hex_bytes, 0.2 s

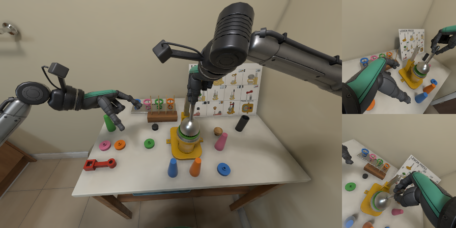R 73 231 317, 0 100 4, 1 -4 100, 3, tips 15 37 124, 24 52 125, 5 58 125, -10 43 56, -22 42 51. L -132 283 297, 71 67 -21, -27 -2 -96, 95, tips 15 8 124, 23 -102 125, 6 -102 125, -10 -41 66, -21 -39 60. Base. Camera 524, 1 68 73, 100 -1 0

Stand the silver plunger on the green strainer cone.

7F47FB8477CF801800FFF80080080080080080080080080080080080080080080080080080080080080001E800800800800800800800800800800800800800800800800800800
